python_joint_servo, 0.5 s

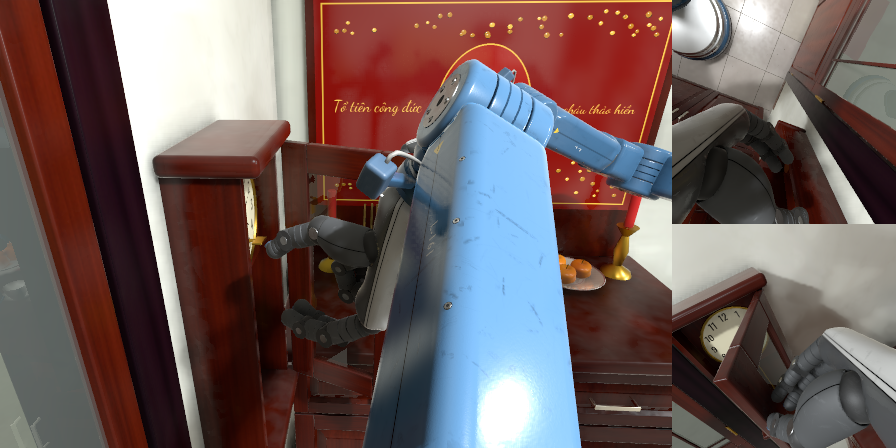R joints 85 28 -66 107 -107 57 -87, 693 165 422, -19 78 -59, 98 17 -10, 14, tips 21 49 176, 30 85 178, 6 84 178, -18 86 173, -39 89 155. L joints 92 78 -61 132 79 -100 -116, 619 463 421, 91 26 -33, 31 9 95, 61, tips 21 -25 176, 34 -107 178, 9 -107 178, -14 -57 93, -31 -56 84. Torso joints 645. Camera 253 718 686, 68 -61 -40, -67 -75 0
right.servo_j([1.489, 0.495, -1.153, 1.873, -1.873, 0.995, -1.523])
right.gripper.move(0.014)
right.move_thumb(0.021, 0.049, 0.176)
right.move_index(0.030, 0.085, 0.178)
right.move_middle(0.006, 0.084, 0.178)
right.move_ring(-0.018, 0.086, 0.173)
right.move_little(-0.039, 0.089, 0.155)
left.servo_j([1.609, 1.366, -1.066, 2.296, 1.377, -1.737, -2.022])
left.gripper.move(0.061)
left.move_thumb(0.021, -0.025, 0.176)
left.move_index(0.034, -0.107, 0.178)
left.move_middle(0.009, -0.107, 0.178)
left.move_ring(-0.014, -0.057, 0.093)
left.move_little(-0.031, -0.056, 0.084)
torso.move(0.645)

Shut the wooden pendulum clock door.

right.servo_j([1.544, 0.306, -1.224, 1.925, -2.200, 1.172, -1.065])
right.gripper.move(0.015)
right.move_thumb(0.021, 0.049, 0.177)
right.move_index(0.030, 0.085, 0.177)
right.move_middle(0.006, 0.085, 0.179)
right.move_ring(-0.018, 0.085, 0.173)
left.servo_j([1.609, 1.364, -1.067, 2.295, 1.377, -1.738, -2.020])
left.move_little(-0.030, -0.055, 0.084)
